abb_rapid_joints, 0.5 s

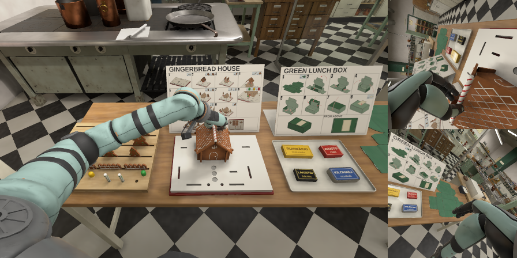R joints 129 107 -104 123 -126 98 -145, 395 -385 1277, -1 0 -100, 91 -42 -1, 81, tips 13 -10 103, 18 89 104, 3 90 105. L joints 44 43 -39 100 69 -69 -7, 548 141 1016, 43 18 -88, -38 92 0, 16, tips 13 -25 104, 18 -54 105, 4 -54 105. Torso joints 352. Base. Camera 86 30 1485, 65 27 -71, 37 -93 -1
T_ROB_R: MoveAbsJ [128.6,106.8,-104.5,123.4,-126.2,98.2,-145.2], vmax, fine, tool0;
T_ROB_R: g_MoveTo 80.6;
T_ROB_R: Set_thumb [12.7,-10.4,103.3];
T_ROB_R: Set_index [17.8,89.0,104.3];
T_ROB_R: Set_middle [3.4,89.6,105.3];
T_ROB_L: MoveAbsJ [44.3,42.8,-39.1,99.8,68.6,-69.3,-6.8], vmax, fine, tool0;
T_ROB_L: g_MoveTo 16.4;
T_ROB_L: Set_thumb [12.6,-25.2,104.1];
T_ROB_L: Set_index [18.2,-54.3,105.2];
T_ROB_L: Set_middle [3.8,-54.0,105.0];
Set_torso [352.4];
Set_base [0.0,0.0,0.0];

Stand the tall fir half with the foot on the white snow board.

T_ROB_R: Set_thumb [12.6,-10.3,103.3];
T_ROB_L: MoveAbsJ [42.1,47.3,-35.8,104.8,67.6,-72.6,5.1], vmax, fine, tool0;
T_ROB_L: g_MoveTo 19.6;
T_ROB_L: Set_thumb [12.6,-23.1,104.2];
T_ROB_L: Set_index [18.2,-55.9,105.2];
T_ROB_L: Set_middle [3.8,-55.7,105.0];
Set_base [-0.1,0.1,0.0];
